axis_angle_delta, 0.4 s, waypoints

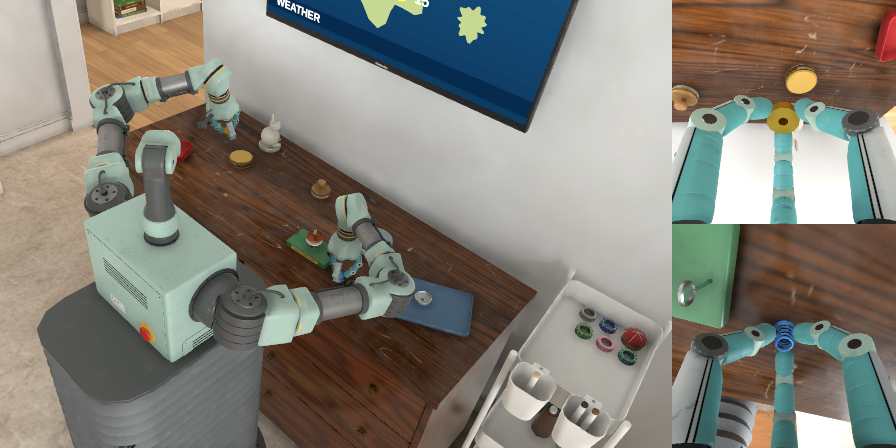R 524 -104 26, 0 0 -100, -16 -99 0, 20, tips 0 -17 147, 16 9 147, -15 10 146. L 559 419 226, 34 14 -93, -61 79 -10, 24, tips 0 19 147, 18 -10 146, -17 -11 147. Base. Camera -470 -768 1216, 62 44 -65, 66 -74 12

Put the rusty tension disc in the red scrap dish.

right position: 0.0 0.1 4.4; rotation: 0.20 -0.98 -0.06 3.0; gripper: 6.3; thumb: 0.0 -2.2 0.0; index: 1.9 1.1 0.0; middle: -1.9 1.1 0.0
left position: 0.0 0.0 0.0; gripper: 0.9; thumb: 0.0 -1.0 -0.4; index: -1.1 0.7 -0.5; middle: 1.3 0.8 -0.6
base: 0.0 0.0 0.0
